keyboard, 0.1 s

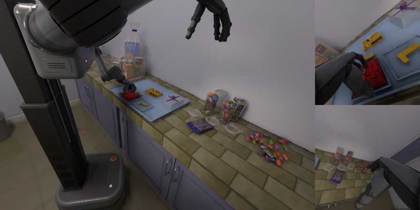R 168 53 548, 1 100 0, 98 -1 18, 96, tips 17 -11 123, 29 104 124, 6 105 125, -18 105 121. L -179 541 982, -2 100 0, -62 -1 -79, 22, tips 17 -20 108, 26 -73 109, 6 -44 75, -13 -40 66. Base. Camera 1345, 4 54 84, 100 -8 0

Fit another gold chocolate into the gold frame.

L> d19 r1 s13 q1 x7 thumb 0 -1 0 index -1 2 0
